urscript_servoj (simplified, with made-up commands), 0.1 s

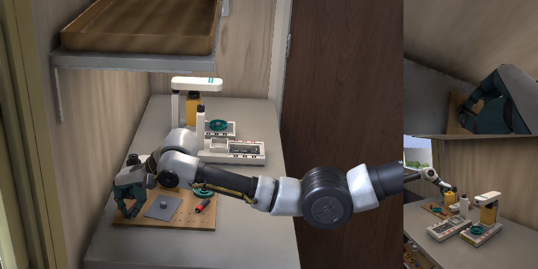R joints 62 -5 44 -12 -59 12, 756 -199 32, 10 -2 -99, 99 -13 10, 2, tips 15 35 124, 17 57 126, 6 45 63, -10 42 56, -22 42 51. Torso joints 293. Base. Camera 392 652 715, 20 -86 -47, -97 -23 2
servoj([1.0755, -0.0849, 0.7681, -0.2084, -1.0323, 0.2160])
rq_move(251)
set_thumb([0.015, 0.035, 0.124])
set_index([0.017, 0.057, 0.126])
set_middle([0.006, 0.045, 0.063])
set_ring([-0.010, 0.042, 0.056])
set_little([-0.022, 0.042, 0.051])
set_torso([0.293])
set_base([0.000, 0.000, 0.0000])

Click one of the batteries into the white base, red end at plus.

servoj([1.0515, -0.1029, 0.9316, -0.2464, -1.1911, 0.1402])
rq_move(255)
set_thumb([0.016, 0.050, 0.119])
set_index([0.019, 0.042, 0.120])
set_ring([-0.011, 0.043, 0.056])
set_little([-0.021, 0.041, 0.052])
set_base([0.000, 0.000, -0.0001])
